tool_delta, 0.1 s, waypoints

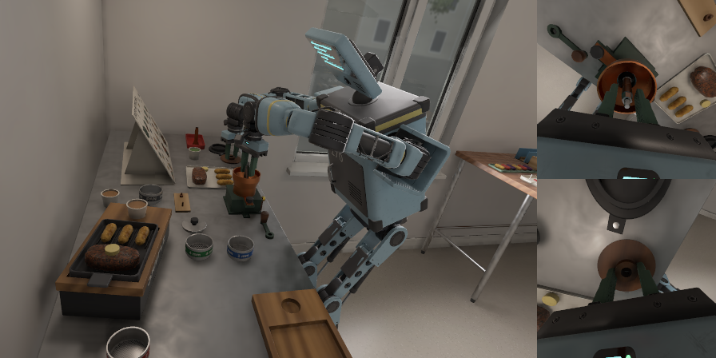R -74 611 1487, 0 100 0, 70 0 72, 37. L 8 495 1094, 0 100 0, -72 0 69, 30. Base. Camera 637, 7 43 90, 99 -16 0

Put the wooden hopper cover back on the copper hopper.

R500500482500500500490 L500500499500500500507 B500499500
